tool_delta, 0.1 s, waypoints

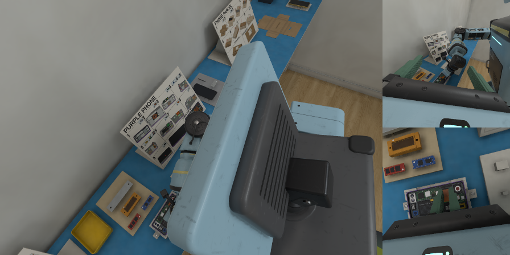R -180 878 117, -43 86 27, 54 0 84, 13. L -187 572 -138, 8 16 98, 98 16 -11, 110. Base. Camera 1760, -9 87 49, 100 10 0

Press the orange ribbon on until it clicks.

R503500495500499501500 L501501500500500500500 B500500500
